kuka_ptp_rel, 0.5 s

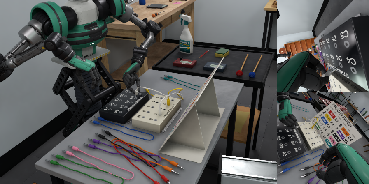R joints -12 62 29 130 85 -79 -15, 368 -299 1043, -1 0 -100, 74 67 0, 18, tips 15 30 124, 21 63 125, 4 63 125, -12 64 122, -27 66 109. L joints 35 47 -66 123 54 -32 -80, 382 -30 899, 73 -37 -58, 51 85 10, 1, tips 17 -34 125, 17 -56 125, 6 -45 62, -10 -43 56, -22 -42 51. Torso joints 312. Base. Camera 1230 -990 1550, -58 67 -46, 78 63 -7

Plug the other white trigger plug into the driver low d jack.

L: PTP_REL {A1 -0.80, A2 -0.30, A3 -0.19, A4 -0.02, A5 -1.56, A6 0.16, A7 0.43}
L: GRIP(0.0)
